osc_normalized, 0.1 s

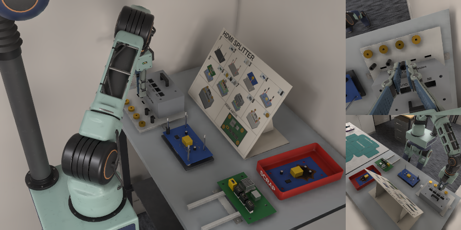R 370 510 944, 0 1 -100, 1 100 1, 13. Base. Camera -137 -770 1970, 34 69 -64, 89 -45 0

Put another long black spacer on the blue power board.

[0.009, -0.104, 0.088, 0.000, 0.000, 0.000, 0.87, 0.000, 0.000, 0.000]
